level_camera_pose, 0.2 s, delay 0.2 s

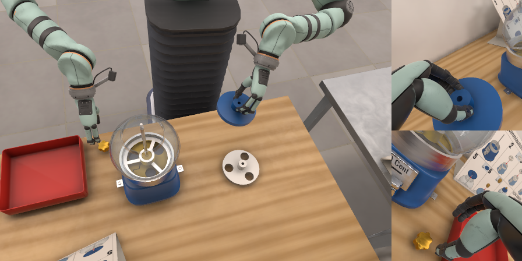R -231 708 395, 0 100 0, 11 0 -99, 50, tips 12 8 105, 18 70 105, 4 70 105. L 165 602 438, -45 89 -8, -17 0 99, 25, tips 13 -20 104, 17 -57 105, 3 -58 105. Camera 825, 7 86 50, 100 -8 0
R442677349500600500511500401050t500500500i500500500m500500500 L541651360455589492483500599025t500500500i500500500m500500500

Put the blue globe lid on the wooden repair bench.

Rt500499500 L555669368456589488474500597010t500485496i500509498m500505499
